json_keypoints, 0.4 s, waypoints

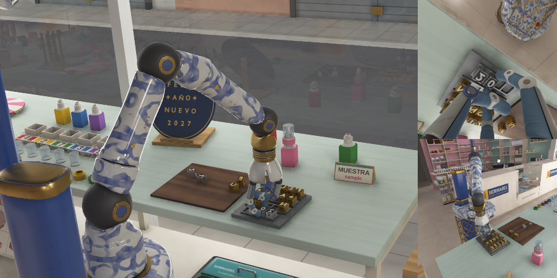R 425 -238 38, 2 4 -100, 6 100 4, 35, tips 0 28 103, 23 13 147, -19 11 147. Base. Camera -1085 -830 938, 83 41 -39, 41 -91 -9
{"arm": {"points": [422.2, -242.8, 157.5, 422.9, -265.9, 36.6, 426.3, -210.7, 38.7], "thumb": [0.0, 28.2, 102.7], "index": [23.1, 13.1, 147.2], "middle": [-19.4, 10.7, 146.9]}, "base": [0.0, 0.0, 0.000]}

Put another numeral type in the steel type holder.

{"arm": {"points": [423.6, -241.3, 172.4, 423.7, -263.9, 51.4, 427.4, -209.3, 53.6], "thumb": [0.0, 28.4, 101.9], "index": [22.7, 13.1, 147.5], "middle": [-19.9, 10.7, 147.1]}}
